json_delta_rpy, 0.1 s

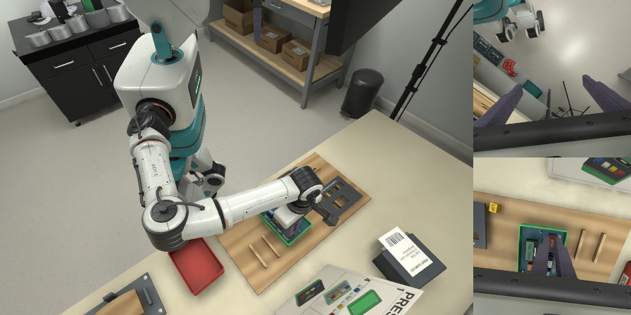R 452 -410 917, -1 0 -100, -76 -65 1, 13. L 347 271 1195, 0 0 -100, 0 100 0, 128. Base. Camera 342 -722 1662, -7 62 -78, 100 5 -5

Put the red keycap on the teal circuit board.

{"right": {"position": {"x": -0.1, "y": 0.0, "z": -2.1}, "grip": 0.05}}
